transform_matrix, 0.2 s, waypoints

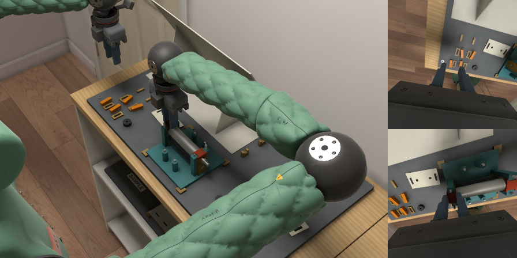R 565 156 110, 0 -1 -100, 4 -100 1, 20. L 542 419 170, 0 0 -100, 5 -100 0, 30. Camera 109 -620 1033, 39 56 -73, 82 -57 -1
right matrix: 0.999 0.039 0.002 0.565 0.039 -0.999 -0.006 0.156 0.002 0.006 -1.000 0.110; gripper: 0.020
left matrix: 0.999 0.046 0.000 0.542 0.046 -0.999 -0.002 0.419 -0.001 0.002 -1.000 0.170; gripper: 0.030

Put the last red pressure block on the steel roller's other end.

right matrix: 0.999 0.045 0.002 0.565 0.045 -0.999 0.006 0.156 0.002 -0.006 -1.000 0.110; gripper: 0.027
left matrix: 0.999 0.047 0.009 0.542 0.047 -0.999 -0.002 0.419 0.009 0.003 -1.000 0.170
